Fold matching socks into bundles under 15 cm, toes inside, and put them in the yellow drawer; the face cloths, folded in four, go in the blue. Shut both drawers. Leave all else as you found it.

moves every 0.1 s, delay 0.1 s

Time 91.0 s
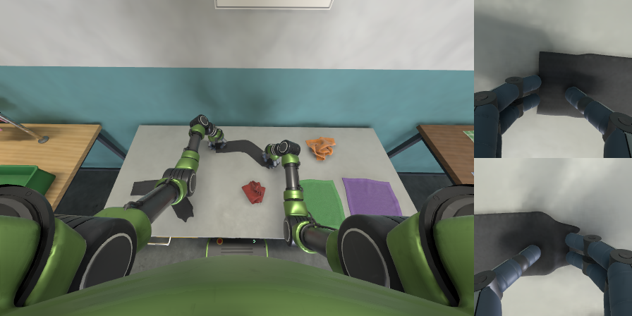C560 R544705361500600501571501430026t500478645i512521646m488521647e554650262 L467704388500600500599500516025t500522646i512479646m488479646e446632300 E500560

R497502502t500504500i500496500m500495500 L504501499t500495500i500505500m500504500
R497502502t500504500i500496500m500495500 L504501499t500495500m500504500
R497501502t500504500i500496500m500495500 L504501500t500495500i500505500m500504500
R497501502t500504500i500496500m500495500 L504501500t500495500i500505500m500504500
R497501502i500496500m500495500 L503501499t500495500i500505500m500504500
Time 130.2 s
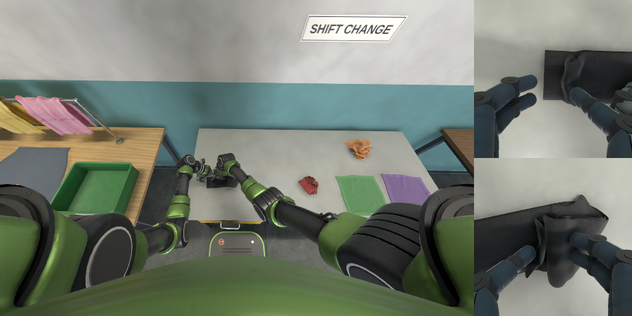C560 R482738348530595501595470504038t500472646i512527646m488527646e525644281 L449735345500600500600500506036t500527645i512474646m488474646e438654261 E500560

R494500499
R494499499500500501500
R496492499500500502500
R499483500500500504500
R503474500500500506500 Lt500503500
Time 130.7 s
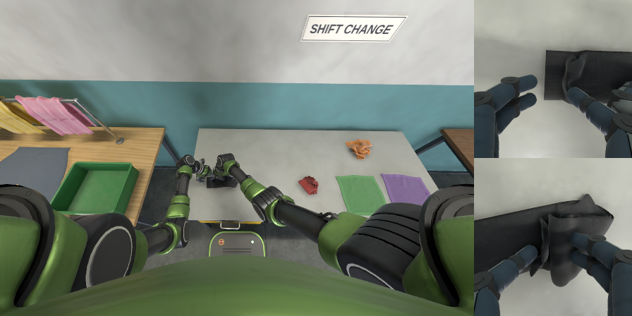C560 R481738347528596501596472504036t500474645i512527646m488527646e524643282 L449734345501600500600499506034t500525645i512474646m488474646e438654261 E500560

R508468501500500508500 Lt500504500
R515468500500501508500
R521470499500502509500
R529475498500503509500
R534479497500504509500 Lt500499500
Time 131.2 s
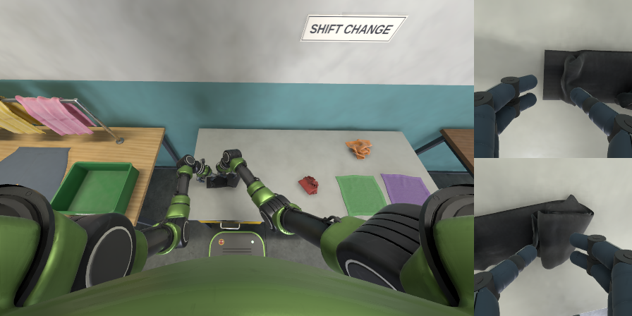C560 R489728348517599501599483504037t500473645i512527646m488527646e537651274 L452736344500600500600500507038t500529645i512474646m488474646e442656260 E500560

R538483497500505508500
R540487496500505508500
R540492496500506507500
R539496496500508505500
R538499495500509503500
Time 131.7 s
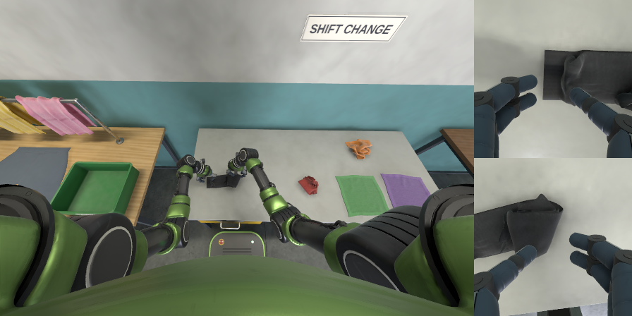C560 R502724347507600500600493498037t500473645i512527646m488527646e545654267 L452736344500600500600500507037t500528645i512474646m488474646e442656260 E500560

R538500495500510503500
R538500495501511503500
R538501495501511503500
R537501495501510502500
R535502495500509502500
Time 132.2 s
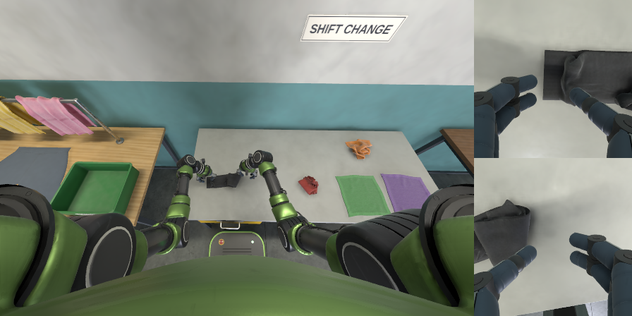C560 R517724345502600500598498483037t500473645i512527646m488527646e551656258 L452736344500600500600500507037t500528645i512474646m488474646e442656260 E500560

R531502496500508502500
R525502496500507502500
R517501497
hold
hold
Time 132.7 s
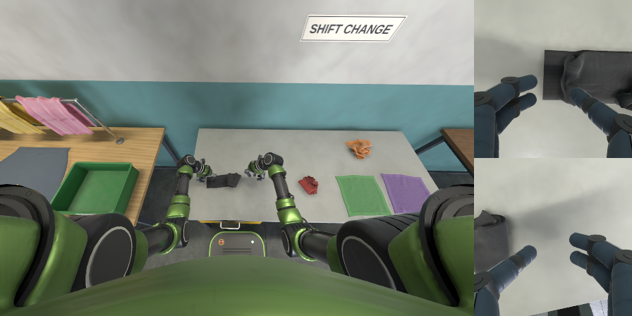C560 R526725344500600500597500475037t500473645i512527646m488527646e553657255 L452736344500600500600500507037t500528645i512474646m488474646e442656260 E500560

hold
hold
L503502500t500505500i500495500m500495500
L505505500i500494500
L508508500500499500500i500495500m500495500
L508511500
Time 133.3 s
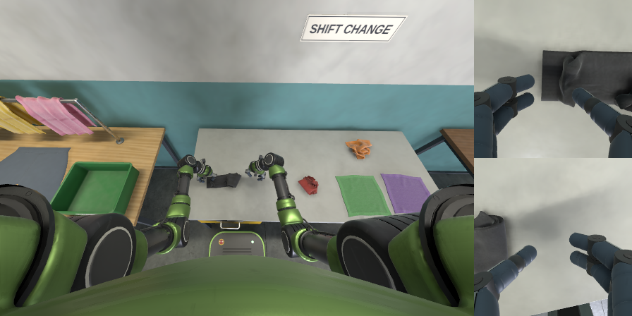C560 R527725344500600500597500474037t500473645i512527646m488527646e553657254 L453737345500600500600500507044t500531645i512470646m488470646e442656261 E500560

L507513500500498500500
L505515500
L504515499
L502514499
L501512499
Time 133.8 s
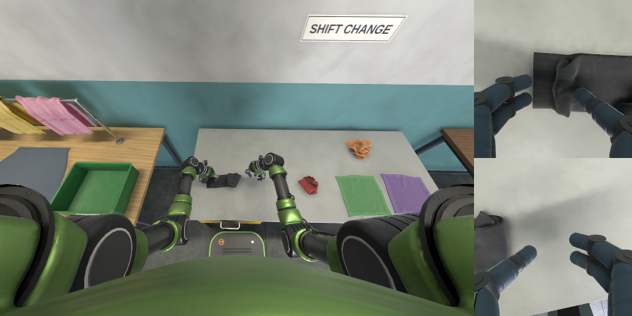C560 R526725344500600500597500474037t500473645i512527646m488527646e553657254 L455742345500600500600500509047t500532645i512469646m488469646e442655263 E500560

L500510500
L500507499
hold
hold
hold
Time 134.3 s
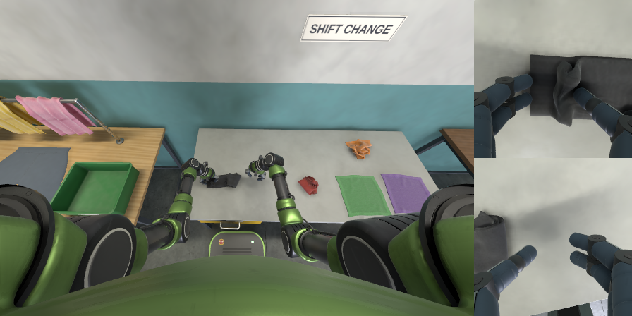C560 R526725344500600500597500474037t500473645i512527646m488527646e553657254 L455746345500600500600500509047t500532645i512469646m488469646e442655264 E500560

L502501499t500496500i500504500m500504500
L503501500i500505500m500505500
L504502500t500496500
L504502500t500496500i500505500m500505500
L504502499t500496500i500505500m500505500
L504502499t500496500
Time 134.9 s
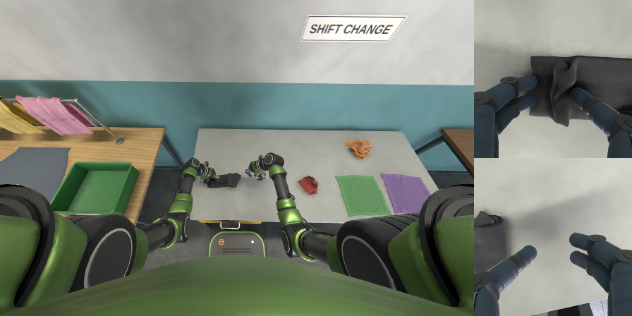C560 R526725344500600500597500474037t500473645i512527646m488527646e553657255 L457746345500600500600500509035t500527645i512475646m488475646e442655265 E500560

L505502499t500496500i500505500m500505500
L505501499t500496501i500505500m500505500
L505501499
L504501499t500497501i500505500m500505500
L504502499t500496500i500505500m500505500
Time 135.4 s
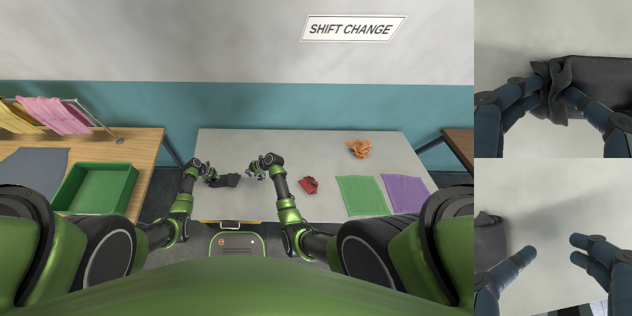C560 R526725344500600500597500474037t500473645i512527646m488527646e553657255 L458746345500600500600500509023t500521645i512481646m488481646e443655265 E500560

L504502499t500496500i500505500
L504502499i500505500m500505500
L504502499t500497501i500505500m500505500
L504501499t500497501i500505500m500505500
L504501499t500497501i500505500m500505500
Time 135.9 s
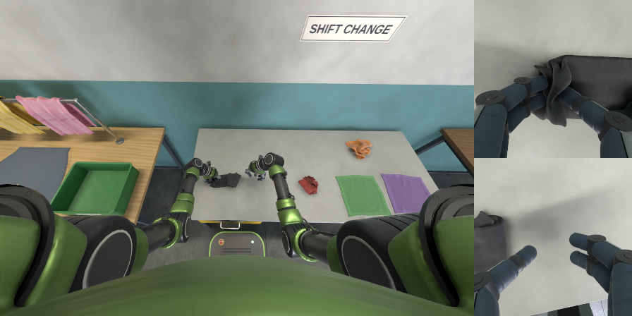C560 R526725344500600500597500474037t500473645i512527646m488527646e553657255 L460746346500600500600500509011t500515645i512487647m488487647e443655265 E500560

L503502499t500497501i500505500m500505500
L502502499t500496501i500506500m500505500
Lt500496501i500506500m500506500
Lt500498500i500507499m500506499
Lt500501500i500508499m500507499
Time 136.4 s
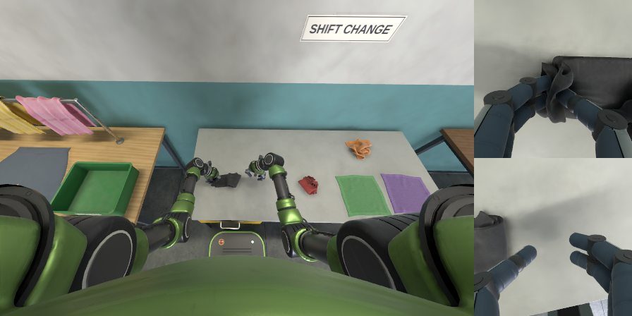C560 R526725344500600500597500474037t500473645i512527646m488527646e553657255 L461746346500600500600500509003t500511646i512491648m488491648e443655265 E500560

Li500509499m500508499
Lt500499500i500504499m500505499
Lt500486494i500512493m500512494
Lt500473486i500522487m500521488
Lt500465478i500529482m500527483
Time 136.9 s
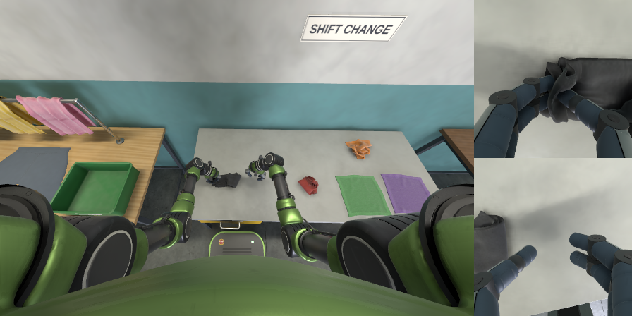C560 R527725344500600500597500474037t500473645i512527646m488527646e553657255 L461746346500600500600500509001t500512646i512494648m488495648e443655265 E500560

Li500528483
hold
Lt500469480
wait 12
L500497498
L501491498
L503485499
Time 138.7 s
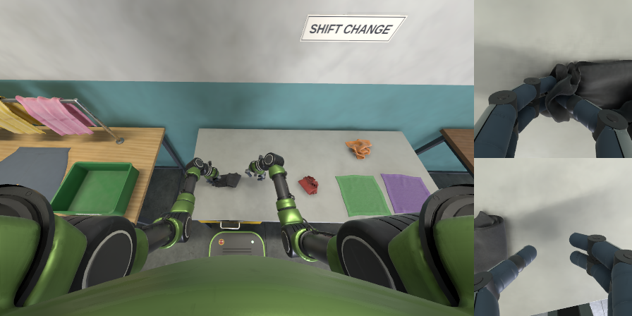C560 R526725344500600500597500474037t500473645i512527646m488527646e553657254 L461746346500600500600500509000t500509644i512495647m488496647e443655265 E500560

L505479500
L507476501
L509475501500499501500
L512476501500498502500
L514477501
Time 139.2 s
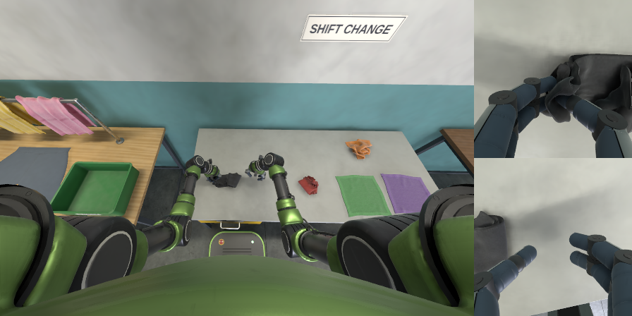C560 R526725344500600500597500474037t500473645i512527646m488527646e553657254 L463739346500600500600500509000t500509644i512495647m488496647e444656262 E500560

L517479502500498502500
L518481503500498502500
L520484503499497503500
L522487503499497503500
L524489503499496503500
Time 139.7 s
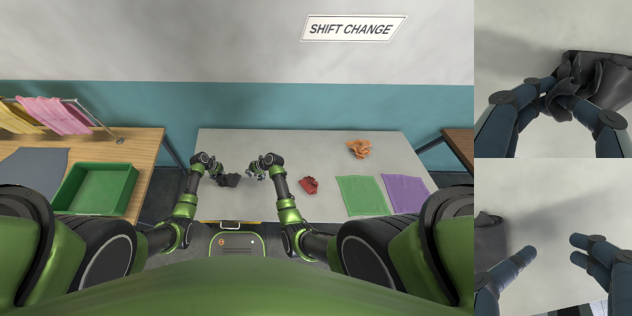C560 R526725344500600500597500474037t500473645i512527646m488527646e553657254 L469731347496600500599504512000t500509644i512495647m488496647e445656261 E500560

L525491504500496503500
L526493504500496503500
L526496504500497503500
L526500504500496503500
L525504504500496503500
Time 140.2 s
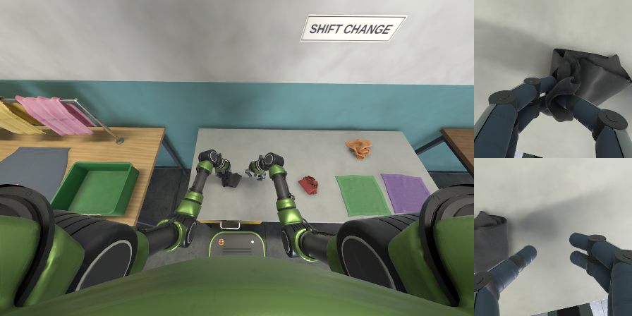C560 R526725344500600500597500474037t500473645i512527646m488527646e553657254 L478728348492600499598508517000t500509644i512495647m488496647e448655263 E500560

L524508504500496503500
L523511503499496503500
L520513503
L518514501500497502500
L514514500500498501500
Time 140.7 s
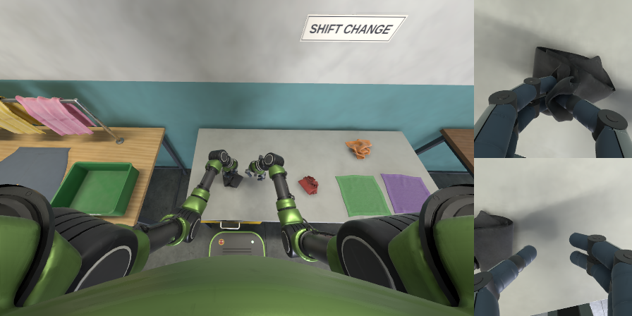C560 R526725344500600500597500474037t500473645i512527646m488527646e553657254 L487731350488599497597512522000t500509644i512495647m488496647e451654268 E500560

L511512500500498501500
L506508499500499501500
hold
L501501499
hold
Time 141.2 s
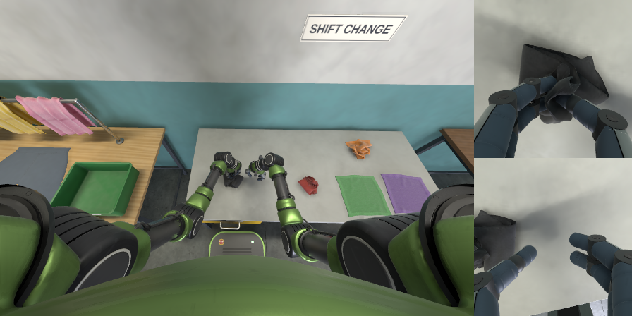C560 R526725344500600500597500474037t500473645i512527646m488527646e553657254 L491736350486599497596514524000t500509644i512495647m488496647e453653270 E500560

hold
R505500498 L502498501500499500500
R510500497 L503498502500498500500
R517500496 L506497504500497500500
R522499495 L507497505500496500500
R525499494 L508498506500496500500
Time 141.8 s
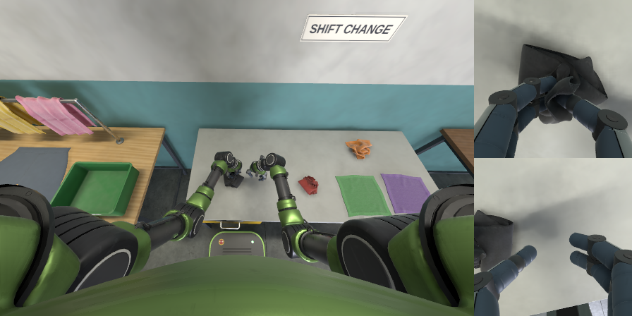C560 R529725343500600500597500474037t500473645i512527646m488527646e553657254 L492735351486599496596514525000t500509644i512495647m488496647e454653271 E500560

R527499493 L507499505500496500500
R526500493 L507502505500496500500
R524500494 L506503504
R521499495 L505504503501497500500
R517499496 L503505502
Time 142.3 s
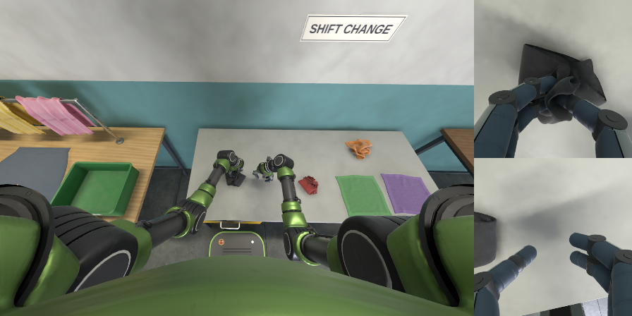C560 R538725341499600500597501474037t500473645i512527646m488527646e554657251 L495736354486599495594514530000t500509644i512495647m488496647e455651274 E500560

R511499497 L502503501
hold
hold
hold
hold
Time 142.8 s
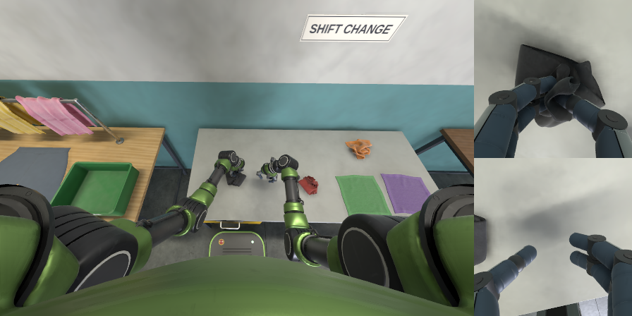C560 R543725340500600500597500474037t500473645i512527646m488527646e554657250 L496737354486599496594514532000t500509644i512495647m488496647e456651275 E500560

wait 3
L501500500t500470481i500526484m500525485
L503500500t500481488i500516490m500514490
L504500501t500502498i500494498m500493498
L505500501t500518502i500479500m500478500
L505500501t500522503i500476500m500476501
L505500500t500522502i500479500m500479501
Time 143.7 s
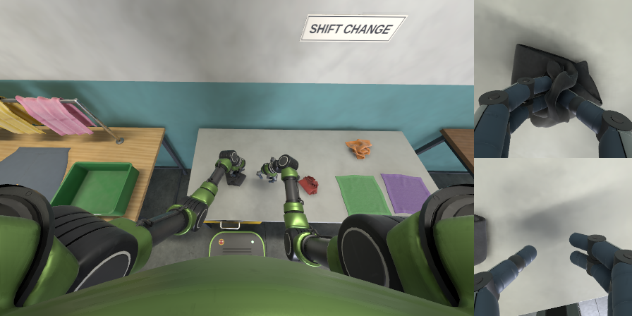C560 R543725341500600500597500474037t500473645i512527646m488527646e554657251 L497737355486599496594514532014t500516644i512486646m488485646e457651276 E500560

L504500500t500509500i500490500m500491500
L504500501t500502500i500497500m500498500
L504500501
L505500501i500501500
L505500501
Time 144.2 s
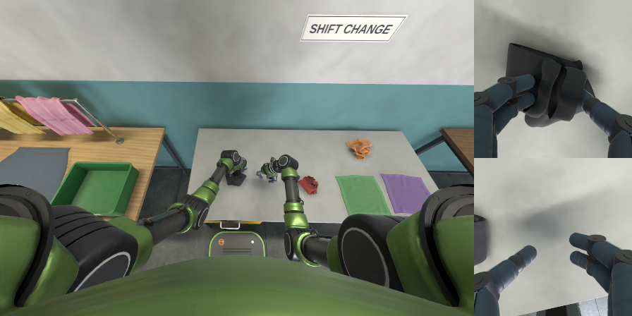C560 R543725341500600500597500474037t500473645i512527646m488527646e554657251 L499737355486599496594514532041t500530645i512471646m488472646e458650277 E500560

L505500501
L505500501
L504499501
L503494500500500499500
L500487499500500498500
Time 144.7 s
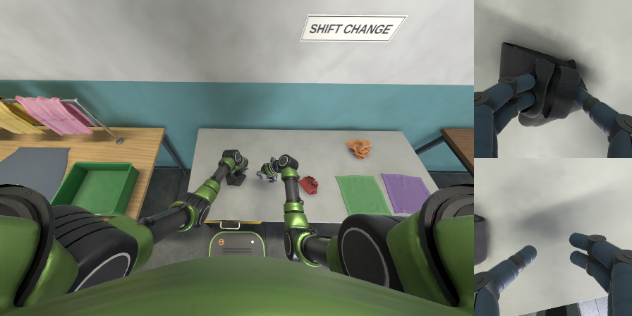C560 R543725340500600500597500474037t500473645i512527646m488527646e554657250 L501738356486599496594514532041t500529646i512472646m488472646e459649279 E500560

L498480499
L495475498501501497500
L493474498501502497500
L491475497501504496500
L487478494501505496500
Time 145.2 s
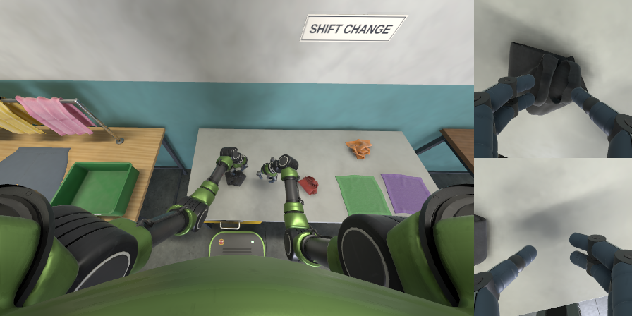C560 R543725340500600500597500474037t500473645i512527646m488527646e554657250 L500730356490599497594511531041t500529646i512472646m488472646e457651276 E500560

L484480492501505495500
L481482489501505495500
L478483487501505495500
L476486484501505496500
L475488483501505496500
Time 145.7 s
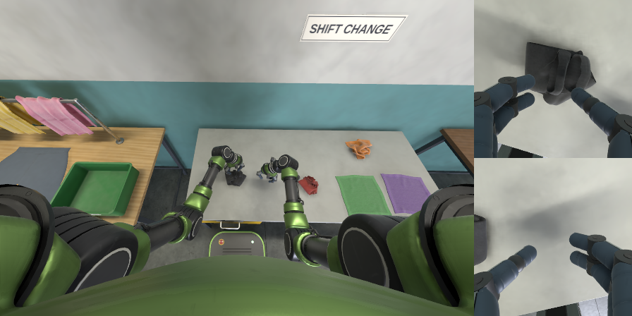C560 R543725340500600500597500474037t500473645i512527646m488527646e554657250 L494723353496600499597504525041t500529646i512472646m488472646e452653269 E500560

L477491484501505497500
L480494486501504497500
L487496491
L493498495
hold
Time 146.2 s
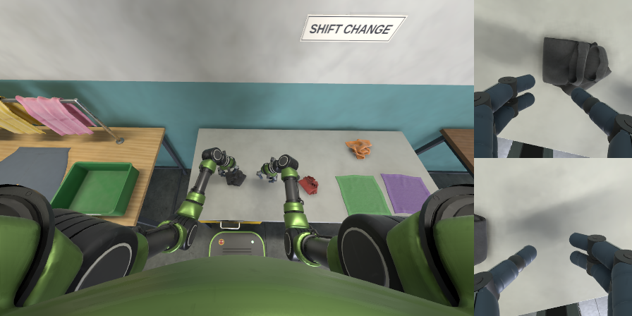C560 R543725341500600500597500474037t500473645i512527646m488527646e554657251 L486720348500600500598500520041t500529646i512472646m488472646e448656261 E500560

hold
hold
R497498499t500491500i500509500m500509500 L494498497500504501500t500502500i500498500m500498500
R493497500t500483500i500517500m500517500 L489497495500508503500
R488495502t500475500i500525500m500525500 L482496492501513504500
R485494503t500473500i500528500m500528500 L478495490501516506500
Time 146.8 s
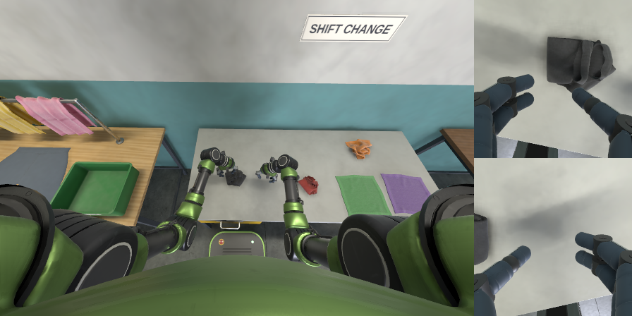C560 R542725341500600500597500474057t500462646i512537646m488536646e554657251 L484720347498600500599501515043t500531646i512470646m488471647e447656261 E500560

R483494504t500475500i500524500m500524500 L476495489501518506500m500499500
R482494504500501500500t500475500i500525500m500525500 L475494489501520507500
R482495504 L475495488501520507500
R482495504t500491499 L475495488501520507500
R482496503 L476496487501520507500
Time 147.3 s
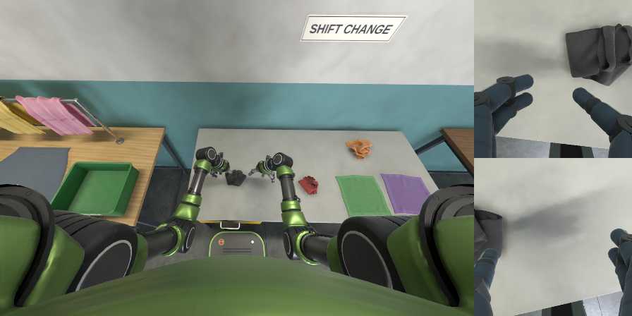C560 R536723343500600500597500474126t500426646i512573647m488573647e554657252 L475718344491600503599510491044t500531646i512470646m488470647e446656259 E500560

R482496503 L477496487501520507500
R482496503 L478497487501521507500
R482497503 L478497487501520507500
R482497502501501500500 L479497487501520507500
R482498502 L480498487501520507500
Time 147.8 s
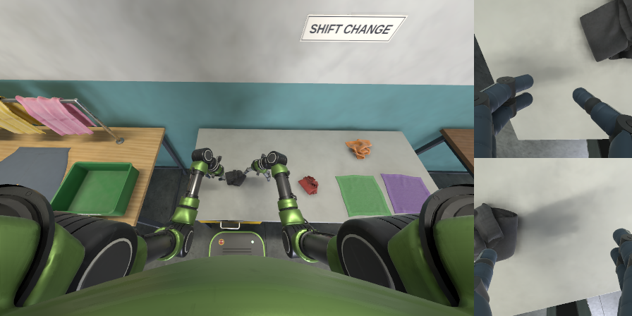C560 R529722344500600500596500474126t500425645i512574647m488574647e553657254 L466717339483598509592519465044t500531646i512470646m488470647e445657256 E500560

R482499502 L481498487502520507500
R482499502 L482499487502520507500
R482500502 L483499486504520506500
R482500501 L483500487506519506500
R482501501 L484500486508519505500
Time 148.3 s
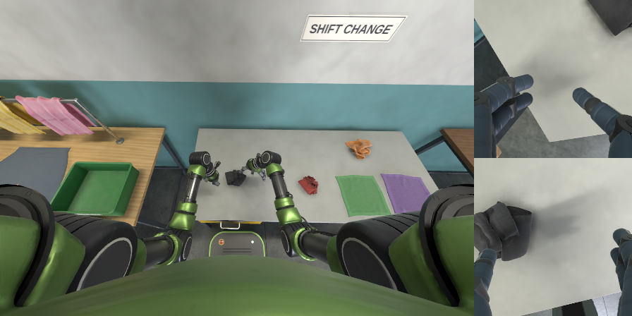C560 R522721345500600500596500473126t500425645i512574647m488574647e552657255 L459716335479596517577527443044t500531646i512470646m488470647e445657251 E500560

R482501501 L484500486509518505500
R482501502 L484500485510518505500
R482502501500501500500 L484500485510518505500
R482502501 L485501485510519506500
R481503501 L485501485509519506500
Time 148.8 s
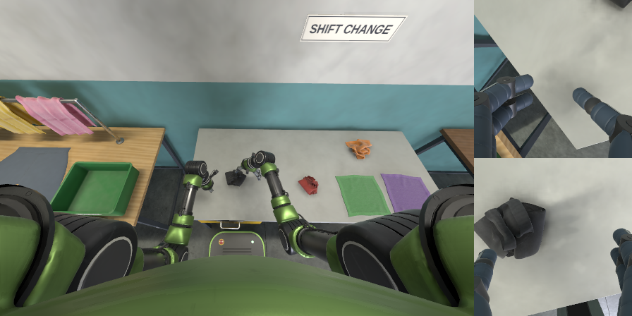C560 R515722346500600500596500472126t500425645i512574647m488574647e551656257 L453716330479592534560540430045t500531646i512470646m488470647e443657239 E500560

R482503501 L486502485509519506500
R482504501 L486502485509519505500
R482505501 L487503485510518505500
R482505501 L487503485510518505500
R482506500 L487503484510518505500
